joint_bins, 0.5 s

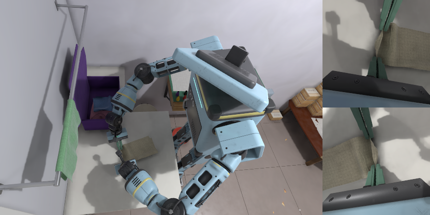R joints 75 7 -101 59 -78 51 -59, 464 42 20, -12 43 -89, 97 23 -2, 2. L joints 71 41 -97 91 -99 42 -28, 440 143 18, 9 -44 -89, -97 -24 2, 2. Torso joints 512. Base. Camera 419 498 1139, -18 -54 -82, -98 12 13

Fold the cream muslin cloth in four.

139 142 123 164 118 123 152 0 134 138 128 155 111 133 152 0 128 128 128 128
